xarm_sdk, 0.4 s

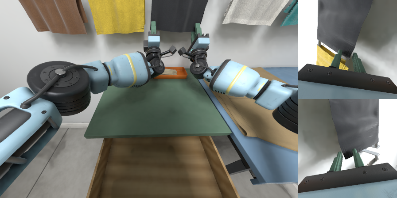R 816 -225 1051, 83 0 55, -55 -3 83, 32. L 808 -22 1058, 84 0 54, 54 -1 -84, 33. Base. Head 0 45. Camera 241 0 1154, 71 0 -71, 0 -100 0
right.set_servo_cartesian([815.6, -225.2, 1050.8, 56.3, -1.4, 90.9])
right.set_gripper_position(245)
left.set_servo_cartesian([808.4, -22.2, 1057.7, -57.0, -0.6, -90.4])
left.set_gripper_position(253)
base.move(0.0, 0.0, 0.0)
head.move(-0.1, 45.0)

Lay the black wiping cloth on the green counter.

right.set_servo_cartesian([817.1, -225.2, 1059.1, 56.3, -1.4, 90.9])
left.set_servo_cartesian([810.0, -22.3, 1065.8, -57.1, -0.6, -90.4])
base.move(-0.1, 0.0, 0.0)
head.move(-0.2, 44.9)
